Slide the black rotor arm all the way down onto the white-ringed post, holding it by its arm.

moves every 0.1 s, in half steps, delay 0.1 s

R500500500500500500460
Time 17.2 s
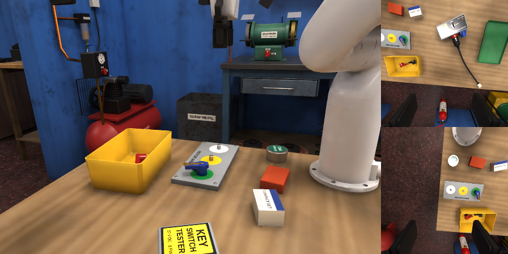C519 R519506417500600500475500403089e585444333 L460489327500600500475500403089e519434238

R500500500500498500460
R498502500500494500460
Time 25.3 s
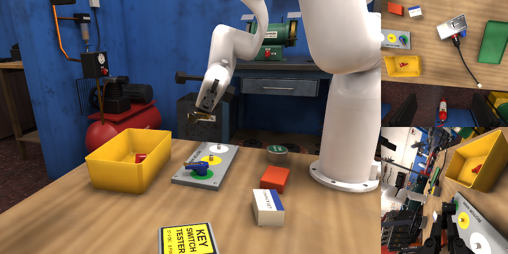C519 R508542409472530409474589537009e556439407 L460489327500600500475500403089e519434238

R563526522454518461500
R552544516465512471500
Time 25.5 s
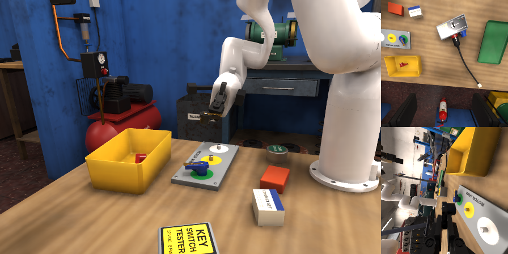C519 R515544411468518407491597522009e554443414 L460489327500600500475500403089e519434238

R533554510479506484500
R517550505489502492500
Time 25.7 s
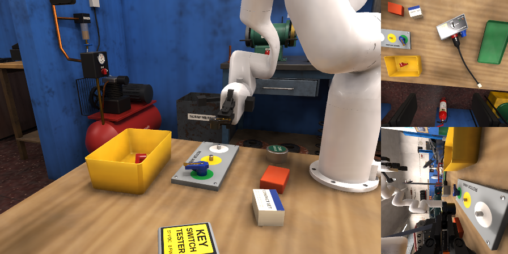C519 R520550413465510407500599511009e553449422 L460489327500600500475500403089e519434238

R506538503
R500522500
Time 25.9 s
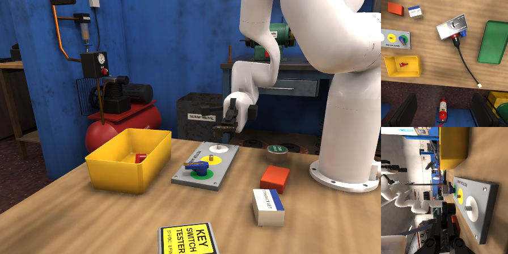C519 R522555414465508407503600508009e552454427 L460489327500600500474500403089e519434238

R500510500
R500504502
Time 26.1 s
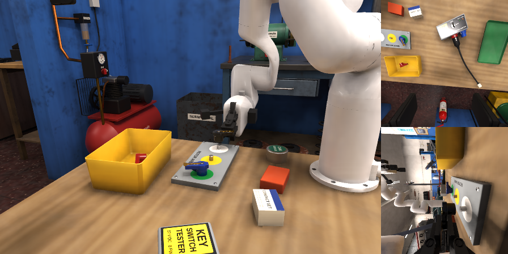C519 R522557414465508407503600508009e551456428 L460489327500600500474500403089e519434238

hold
hold
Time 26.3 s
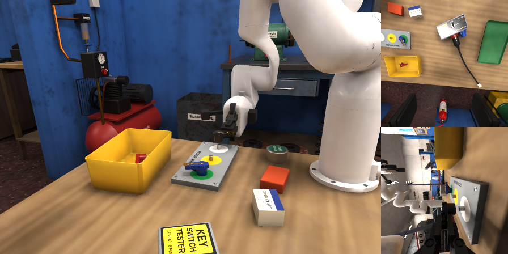C519 R522557414465508407503600508009e551456428 L460489327500600500475500403089e519434238

hold
R500502498
R500504498
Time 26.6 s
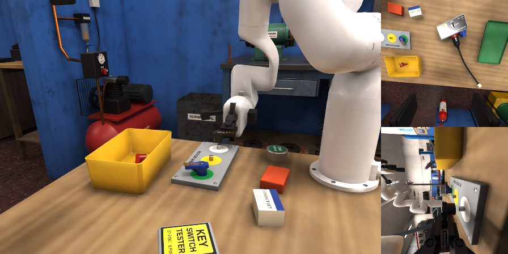C519 R522557414465509407503600508009e551457428 L460489327500600500475500403089e519434238

R500504498
R498504498500498498500
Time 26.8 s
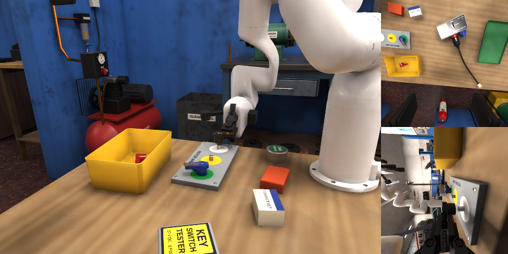C519 R522558413465508407503600508009e551457428 L460489327500600500475500403089e519434238

R498506500
R500508500
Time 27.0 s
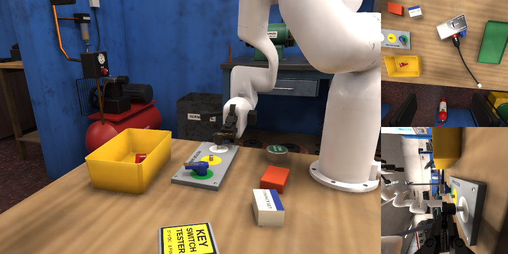C519 R522558413466509406503600508009e550457428 L460489327500600500475500403089e519434238

R502510500
R500510500
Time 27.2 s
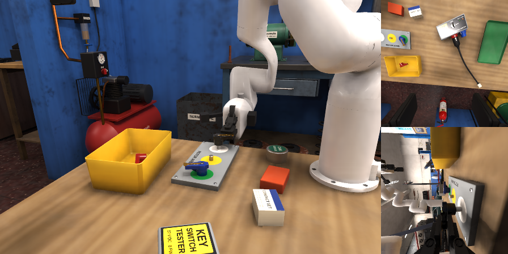C519 R522559413466509406503600508009e550458429 L460489327500600500474500403089e519434238

R498510500
R500510500
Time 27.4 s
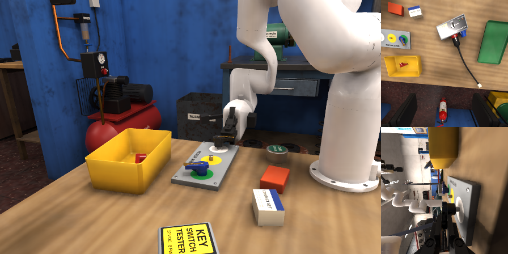C519 R522560413466509406503600508009e550458429 L460489327500600500475500403089e519434238

R500510500
R500508500
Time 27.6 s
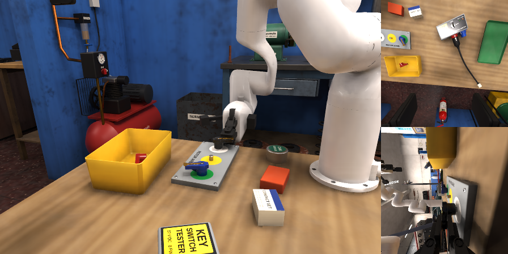C519 R522561413466509406503600508009e549460430 L460489327500600500475500403089e519434238

R500506500
R500504500
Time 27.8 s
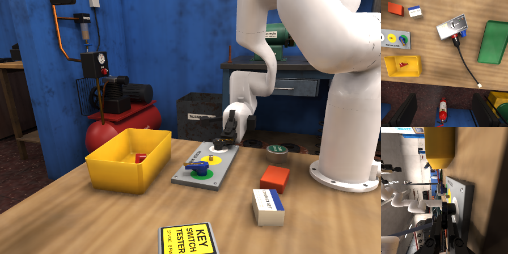C519 R522562413466509406503600508009e549460430 L460489327500600500475500403089e519434238

hold
hold
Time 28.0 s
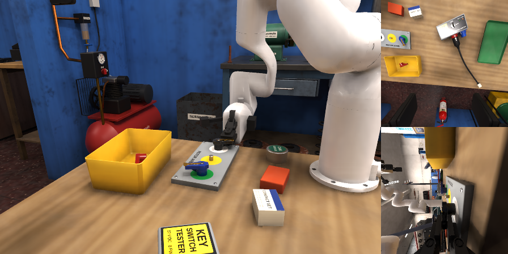C519 R522562413466508406503600508009e549460431 L460489327500600500475500403089e519434238

R500500500500500500500
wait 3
R500500500500500500510
R500500500500500500506
hold
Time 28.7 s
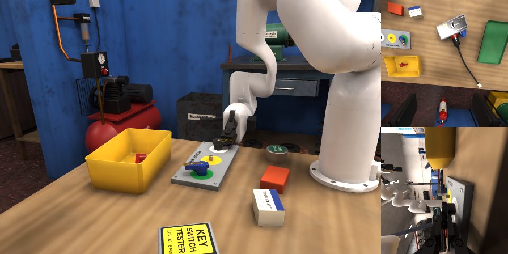C519 R522562413466508406503600507009e549460431 L460489327500600500475500403089e519434238

hold
hold
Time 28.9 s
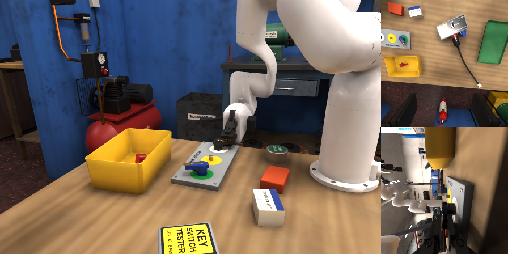C519 R522562413466508406503600507014e549460431 L460489327500600500475500403089e519434238

hold
R500500502
R501498504
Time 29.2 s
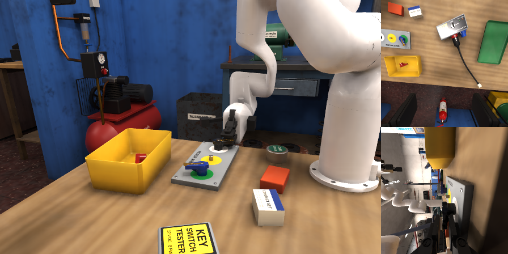C519 R522562413466508406503600507015e549460431 L460489327500600500475500403089e519434238

R505496515502500500500
R514494535
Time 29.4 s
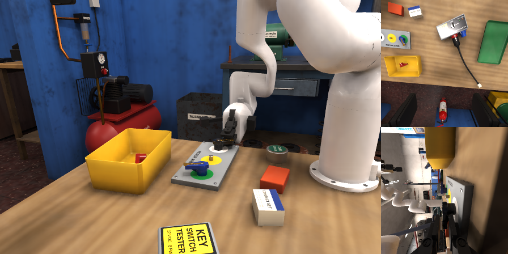C519 R522562413466508406503600507015e549460431 L460489327500600500475500403089e519434238

R519484550500500500515
R519462550
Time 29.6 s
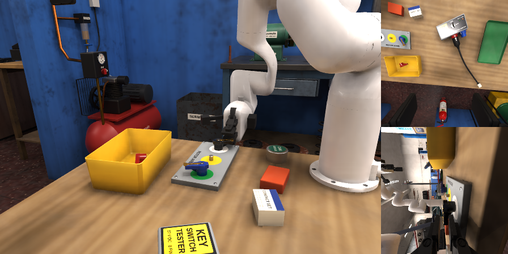C519 R523561417466509406503600509015e550461431 L460489327500600500474500403089e519434238

R514448543500500500500
R512450533
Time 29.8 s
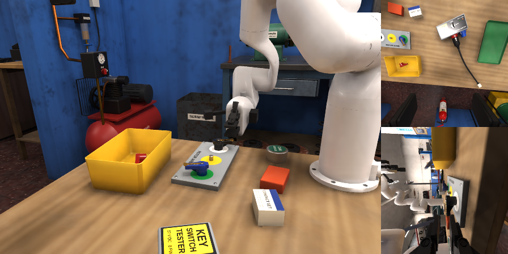C519 R525558422466508406503600508021e552460432 L460489327500600500475500403089e519434238

R509464520
R502478511
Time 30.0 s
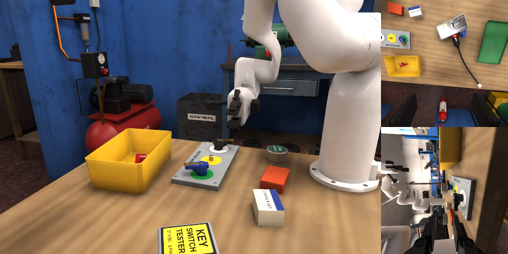C519 R527552426466509407503600509030e554458431 L460489327500600500475500403089e519434238

R501490504
hold
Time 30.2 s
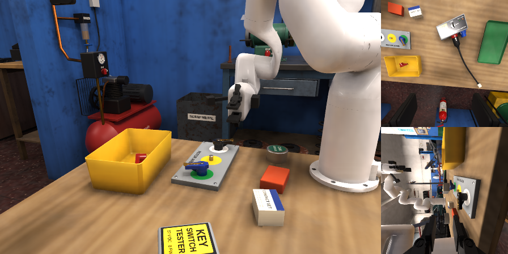C519 R527549428466509407503600509030e555457430 L460489327500600500475500403089e519434238

hold
R500500500
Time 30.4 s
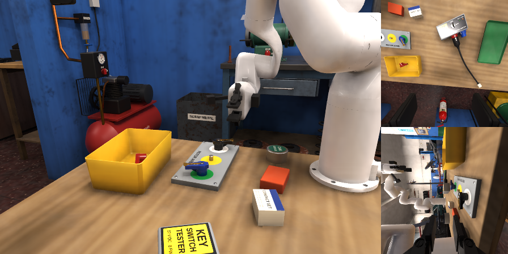C519 R527549428466509406503600508030e555456430 L460489327500600500474500403089e519434238

hold
hold
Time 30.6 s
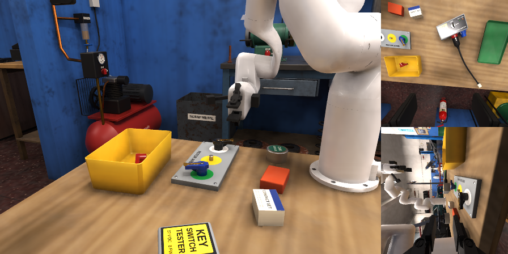C519 R527549428466509406503600508030e555456430 L460489327500600500474500403089e519434238

hold
hold
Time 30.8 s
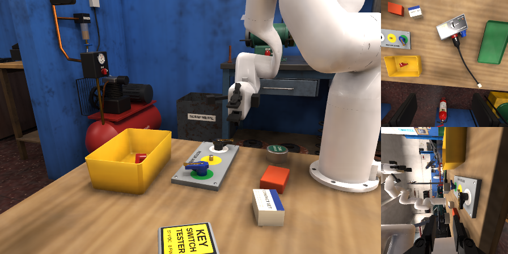C519 R527549428466509406503600508030e555457430 L460489327500600500475500403089e519434238

hold
hold
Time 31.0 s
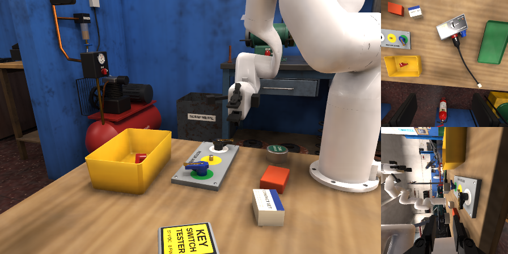C519 R527549428466509406503600508030e555457430 L460489327500600500475500403089e519434238

done
